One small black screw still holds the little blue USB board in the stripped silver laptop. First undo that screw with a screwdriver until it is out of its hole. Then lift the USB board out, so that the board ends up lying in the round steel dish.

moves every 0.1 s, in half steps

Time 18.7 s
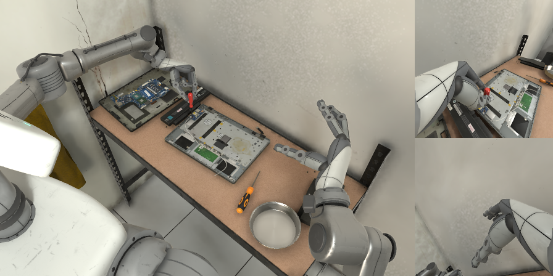C550 R544639373449510585576460551104t509490633i525612635m507613635r489613631e541702255 L476709474525579444407503462001t517462634i518437637m507453569r489464571e382651432

L488506495500440500500e396462504
L490506489499450498500e424458501
L494506489501468497500e466466504
L497506495502478499500e487466505
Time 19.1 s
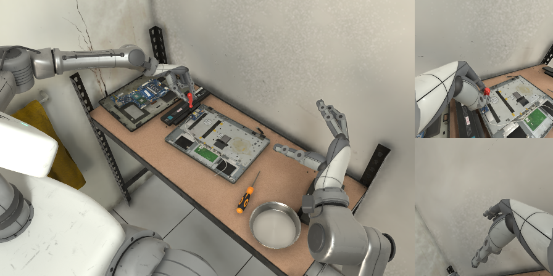C550 R544639373449510585576460551104t509490633i525612635m507613635r489613631e541702254 L476709474543579456425503434001t517462634i518437637m507453569r489464571e366642433

L496506497500480500500
L494506497500482500500e500462504
L492508502501480502500e499472503
L495506496500482500500e493488499
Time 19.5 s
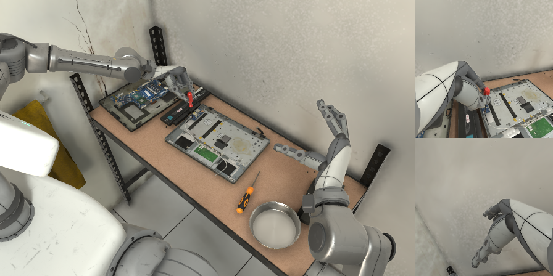C550 R544639373449510585576460551104t509490633i525612635m507613635r489613631e541702254 L475709475548579463435504424001t517462634i518437637m507453569r489464571e365634434

L501508484497484499500
L500508487497484499500
L494506497499480498500
L495508494500466500500
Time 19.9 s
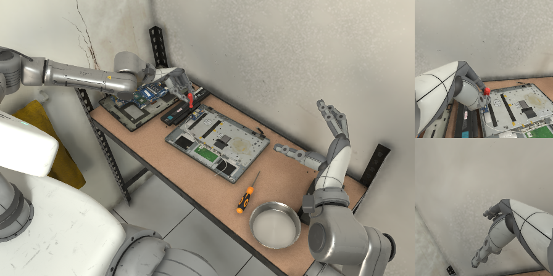C550 R544639373449510585576460551104t509490633i525612635m507613635r489613631e541702254 L476709473553579468445503417001t517462634i518437637m507453569r489464571e359644431

L495508491500446500500
L494508492500430500500
L495508491502418499500e525622453
L497508490502408499500
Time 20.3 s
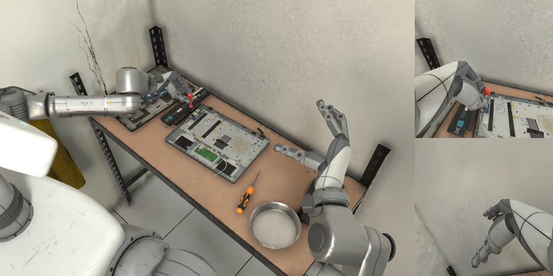C550 R544639373449510585576460551104t509490633i525612635m507613635r489613631e541702254 L475709473561579495488503401001t517462634i518437637m507452569r489464571e357671422

L500506487502402499500
L504506487500402500500e621574469
L507506487500402500500e644552473
L508506489501400502500e658534470
